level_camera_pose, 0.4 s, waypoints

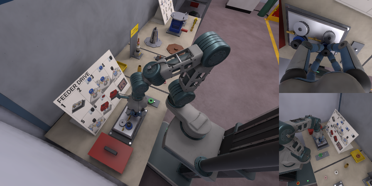R 28 662 328, 0 100 0, 80 0 61, 21, tips 0 -19 156, 20 0 157, 0 21 156, -20 0 157. Base. Camera 1529, 6 82 57, 100 -7 0
R507666332500600500580500561021t500500500i500500500m500500500r500500500 B500500500

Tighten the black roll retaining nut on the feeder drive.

R507665332500600500578500562028t500495500i505500500m500505500r495500500
